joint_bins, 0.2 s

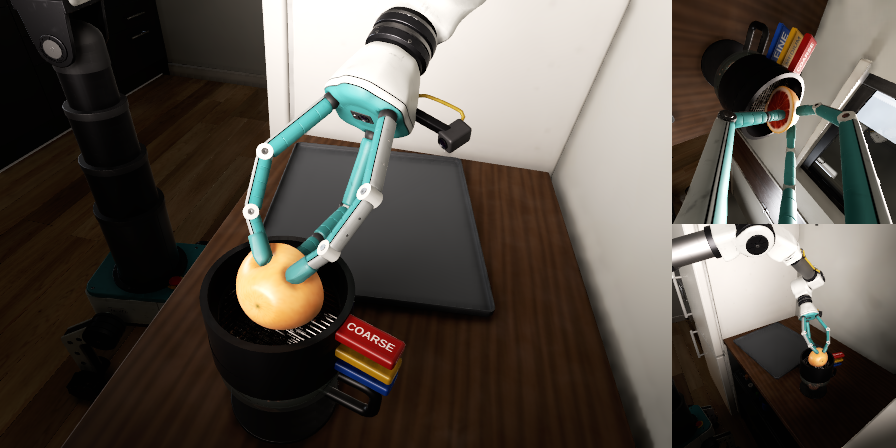R joints -65 145 23 68 -83 90 -41, 496 -549 192, -37 -67 -64, -33 -55 77, 20, tips 0 -3 195, 16 15 199, -11 20 198. Torso joints 425. Base. Camera 541 -793 440, -2 77 -63, 100 7 5

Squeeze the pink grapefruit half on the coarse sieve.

128 128 128 128 128 128 128 92 128 128 128 128 128 128 128 128 128 128 128 128 128
